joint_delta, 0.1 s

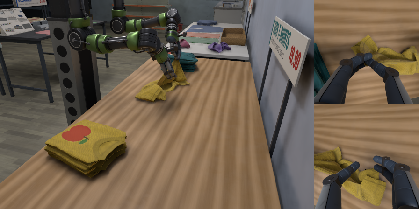R joints 10 -5 105 60 -96 67, 497 -143 142, 40 33 -86, 26 -94 -24, 32, tips 0 -25 145, 12 24 147, -12 24 147. L joints 0 -7 113 48 -95 82, 463 116 146, 29 -15 -94, -20 -98 9, 0, tips 0 4 144, 12 4 144, -12 -6 146. Torso joints 727. Base. Camera 736 -1169 504, -26 85 -45, 96 29 0

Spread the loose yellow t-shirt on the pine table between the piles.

R463502501489526526501t500500500i500501500m500500500 L547460532498486459500t500470479i500520486m500525486 B500500500
